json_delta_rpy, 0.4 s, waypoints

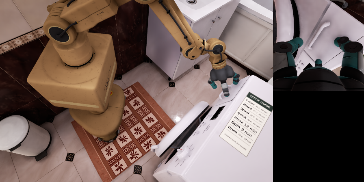R 778 -39 786, 51 -40 -76, 64 -42 65, 87, tips 0 -53 120, 47 27 120, -47 27 121. Camera 396 -501 1455, -7 49 -87, 99 13 0

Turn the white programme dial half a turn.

{"arm": {"position": {"x": -75.4, "y": -72.7, "z": -3.4}, "rotation": {"roll": -21.3, "pitch": 13.7, "yaw": 2.2}, "index": {"index_x": -1.0, "index_y": 0.0, "index_z": 0.0}, "middle": {"middle_x": 0.0, "middle_y": 0.0, "middle_z": -1.0}}}
